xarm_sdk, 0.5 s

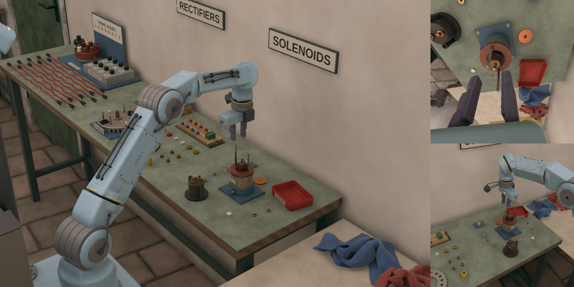R 679 117 198, 0 0 -100, 100 0 0, 30. Camera -399 -1164 1080, 53 70 -48, 79 -61 -1
arm.set_servo_cartesian([679.1, 117.2, 197.8, 180.0, 0.2, 90.1])
arm.set_gripper_position(357)

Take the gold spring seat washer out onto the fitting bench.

arm.set_servo_cartesian([671.0, 88.2, 135.3, 180.1, 0.3, 90.2])
